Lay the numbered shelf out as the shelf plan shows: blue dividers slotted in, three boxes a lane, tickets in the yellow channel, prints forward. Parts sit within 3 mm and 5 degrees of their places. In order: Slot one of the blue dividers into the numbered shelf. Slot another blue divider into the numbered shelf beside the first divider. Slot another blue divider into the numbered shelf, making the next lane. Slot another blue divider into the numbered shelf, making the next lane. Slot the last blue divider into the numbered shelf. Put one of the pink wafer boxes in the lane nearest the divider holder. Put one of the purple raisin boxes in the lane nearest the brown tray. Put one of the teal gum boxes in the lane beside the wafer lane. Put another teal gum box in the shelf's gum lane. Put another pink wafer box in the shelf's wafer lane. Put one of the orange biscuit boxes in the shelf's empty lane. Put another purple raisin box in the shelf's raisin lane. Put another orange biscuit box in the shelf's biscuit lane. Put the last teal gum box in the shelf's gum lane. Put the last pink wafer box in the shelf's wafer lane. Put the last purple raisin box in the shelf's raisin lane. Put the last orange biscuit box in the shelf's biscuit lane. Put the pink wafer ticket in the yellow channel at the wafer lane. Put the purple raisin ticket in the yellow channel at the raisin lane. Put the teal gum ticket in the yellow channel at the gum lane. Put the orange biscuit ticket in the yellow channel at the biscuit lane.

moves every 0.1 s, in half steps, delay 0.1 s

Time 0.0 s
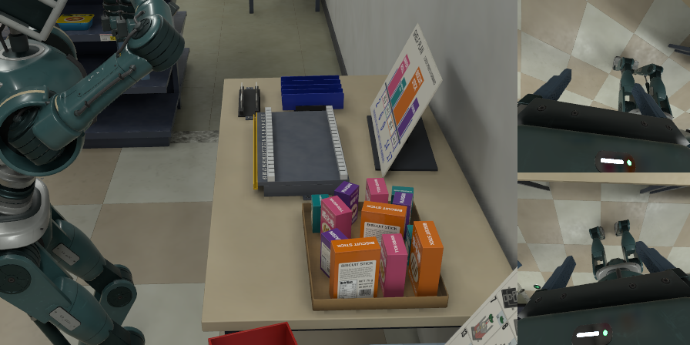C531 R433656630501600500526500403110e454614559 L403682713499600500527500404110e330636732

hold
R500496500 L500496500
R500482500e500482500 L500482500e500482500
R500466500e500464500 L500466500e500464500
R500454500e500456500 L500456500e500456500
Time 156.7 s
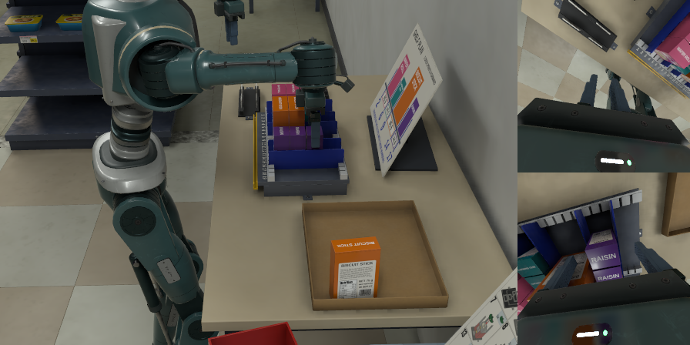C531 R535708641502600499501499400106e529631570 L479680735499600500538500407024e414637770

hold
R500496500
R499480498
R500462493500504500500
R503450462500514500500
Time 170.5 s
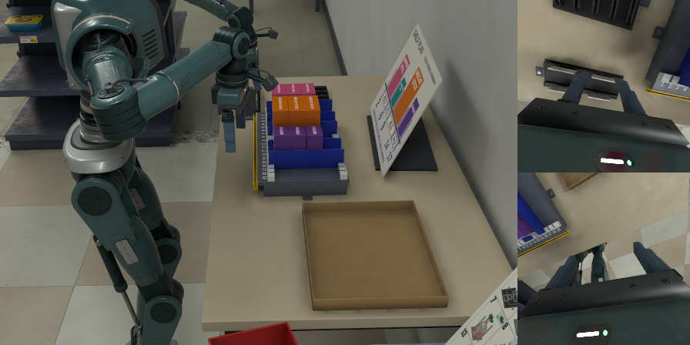C531 R488679583500600500483500401102e440635526 L497721747521598500502500400059e427647790

hold
hold
L494516499
L492532498
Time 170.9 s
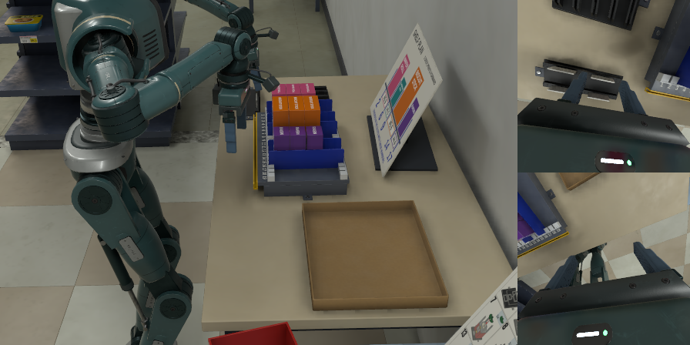C531 R489679583500600500483500401102e441635526 L497721747521598500502500400059e427647790

L493542497498500501500
L494544499
L497540499
L500532500500502500500
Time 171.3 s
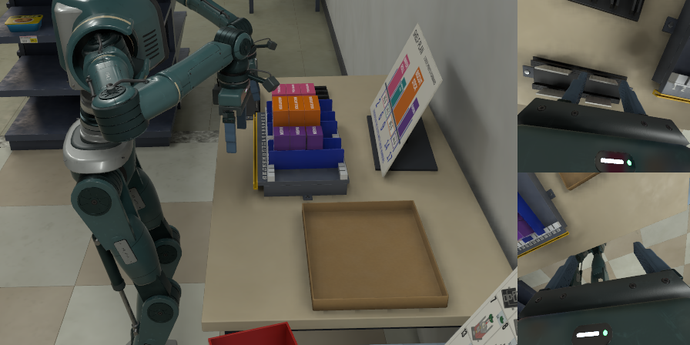C531 R489679583500600500483500401102e441635526 L495730746521598500502499400059e427649789

L500518500
L500506500
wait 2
L500500500500500500491
hold
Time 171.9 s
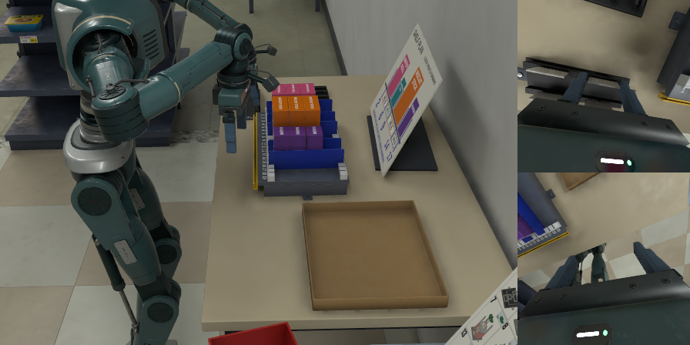C531 R489679583500600500483500401102e441635526 L495733746521598499501499400059e428651789

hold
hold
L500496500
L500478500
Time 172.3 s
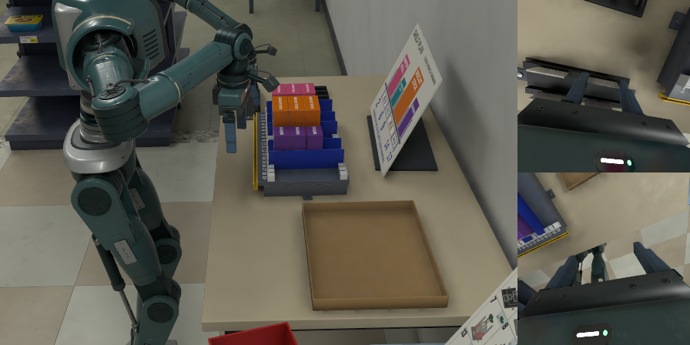C531 R489679583500600500483500401102e441635526 L495733746520598499501499400053e428651789

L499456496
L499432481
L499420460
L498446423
